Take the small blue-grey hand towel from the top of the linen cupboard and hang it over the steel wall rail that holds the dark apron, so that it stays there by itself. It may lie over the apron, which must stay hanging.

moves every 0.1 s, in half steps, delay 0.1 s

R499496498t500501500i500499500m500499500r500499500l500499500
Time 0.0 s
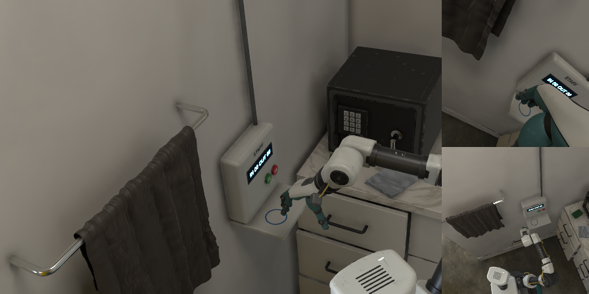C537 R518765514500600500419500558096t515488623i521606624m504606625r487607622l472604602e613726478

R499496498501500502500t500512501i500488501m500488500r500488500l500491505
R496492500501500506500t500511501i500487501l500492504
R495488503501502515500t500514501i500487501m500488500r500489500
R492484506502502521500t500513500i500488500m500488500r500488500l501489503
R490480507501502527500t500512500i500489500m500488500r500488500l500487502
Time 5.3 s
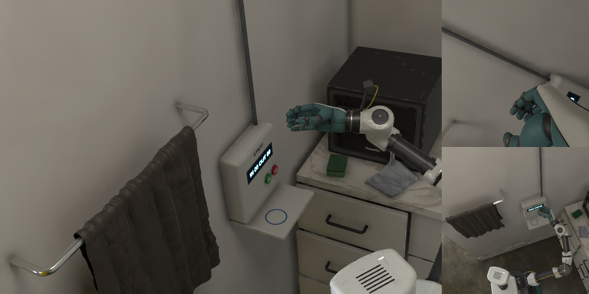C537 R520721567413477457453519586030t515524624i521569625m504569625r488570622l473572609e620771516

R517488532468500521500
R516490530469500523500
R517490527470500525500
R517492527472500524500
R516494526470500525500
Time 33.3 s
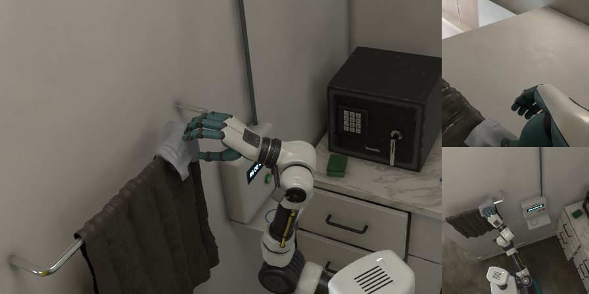C537 R462680490405520523477404486047t515516624i521578625m504578625r488578622l472581609e500771479

hold
hold
R504498495
R512496493
R523496492
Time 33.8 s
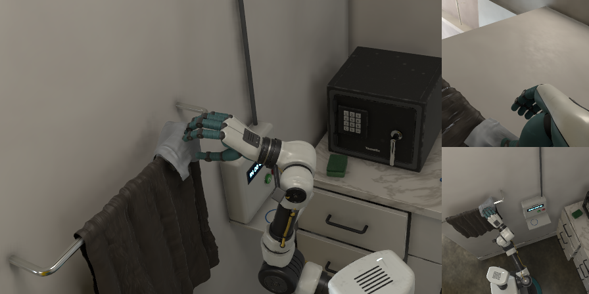C537 R462681490405520523477404486047t515516624i521578625m504578625r488578622l472581609e500771479

R533494489
R537496489
R543494487
R545492483501500502500
R553488476
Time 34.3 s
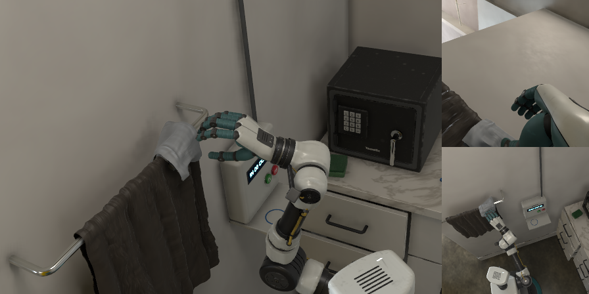C537 R471680488405519523477404486047t515516624i521578625m504578625r488578622l472581609e502769481

R558486474
R562484472501500502500
R558484474
R549486477501502502500
R534490482
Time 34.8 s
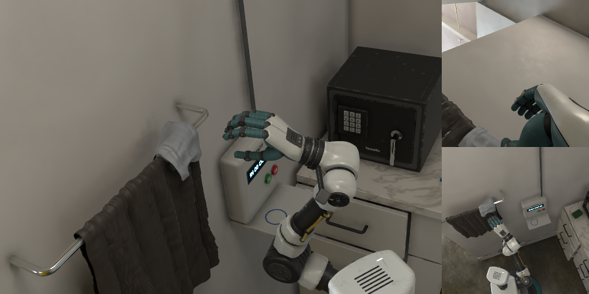C537 R486677483404517524479403486047t515516624i521578625m504578625r488578622l472581609e505762482

R516494487503500501500
hold
R501496497
hold
hold
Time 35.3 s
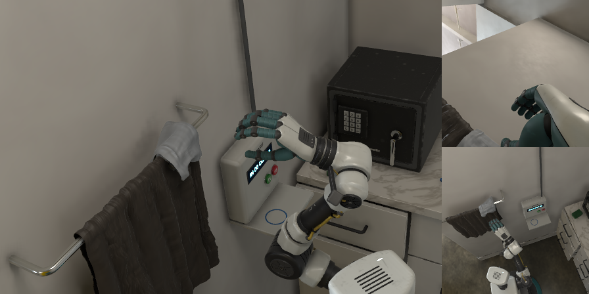C537 R489676481404517524479403485047t515516624i521578625m504578625r488578622l472581609e505761482

hold
hold
hold
hold
hold
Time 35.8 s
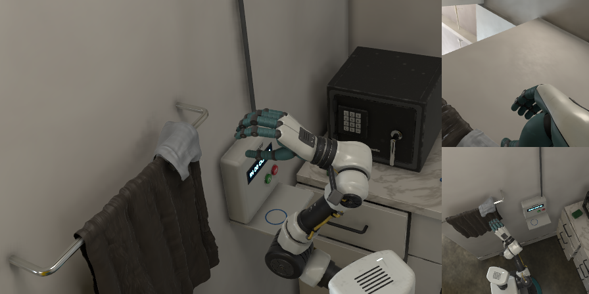C537 R489676481404517524479403484047t515516624i521578625m504578625r488578622l472581609e505761482

hold
hold
hold
hold
hold
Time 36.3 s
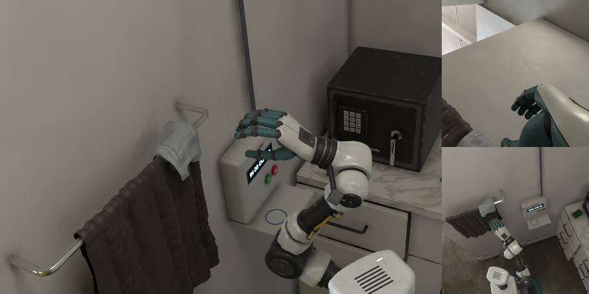C537 R489676481404517524479403484047t515516624i521578625m504578625r488578622l472581609e505761482

done
